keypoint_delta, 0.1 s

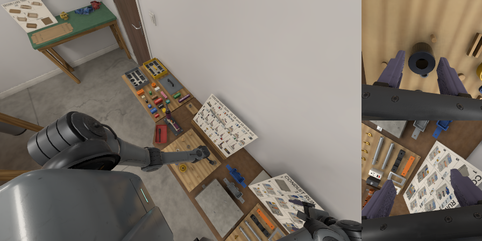R 514 665 -170, 0 100 0, 20 0 98, 94. L 149 1008 127, 0 100 0, -79 0 -61, 56. Base. Camera 1054, 0 91 40, 100 0 0

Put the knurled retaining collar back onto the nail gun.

R500500500 L500508500517500513482500487 B500500500
